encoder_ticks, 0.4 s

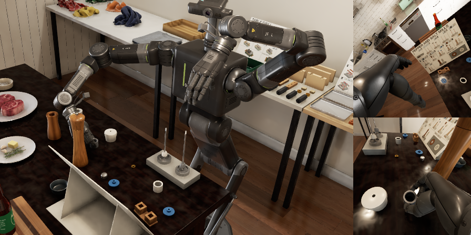R joints 77 57 -101 75 140 -64 -55, 421 -274 29, -44 24 -87, 48 88 0, 21, tips 15 21 125, 15 72 126, 6 43 74, -10 40 66, -21 39 59. L joints -4 136 36 100 121 -72 35, 398 277 491, 0 0 -100, -100 0 0, 96, tips 15 12 123, 21 -106 124, 4 -106 125, -13 -107 122, -28 -104 102. Torso joints 381. Base. Camera 1270 932 1056, -65 -56 -52, -68 73 7
2918,2700,899,2902,3636,1319,1422,21,15,21,125,15,72,126,6,43,74,-10,40,66,-21,39,59,2002,3591,2463,3187,3425,1227,2443,96,15,12,123,21,-106,124,4,-106,125,-13,-107,122,-28,-104,102,381,0,0,2048

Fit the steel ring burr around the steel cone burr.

2918,2701,899,2902,3636,1319,1422,4,16,41,120,17,52,121,6,43,71,-10,40,63,-21,39,56,2002,3591,2463,3187,3425,1227,2443,96,15,12,123,21,-106,124,4,-106,125,-13,-107,122,-28,-104,102,381,0,0,2048
